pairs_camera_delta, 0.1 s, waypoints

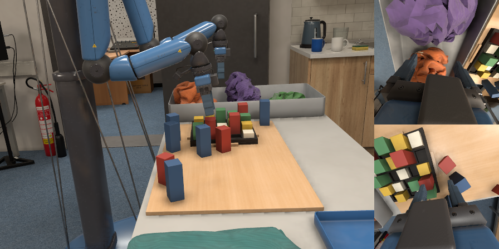R 77 -52 1184, 22 93 29, -11 32 -94, 55. L 153 -231 1596, 6 95 32, -4 32 -95, 94. Base. Camera 480, -6 -95 -32

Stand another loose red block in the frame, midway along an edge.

R: position x=-16 y=+35 z=-98 rotation rx=+1.2 ry=+10.7 rz=+7.1 | L: position x=+0 y=+0 z=-1 | base forward=+0 left=+0 turn_left=+0.0
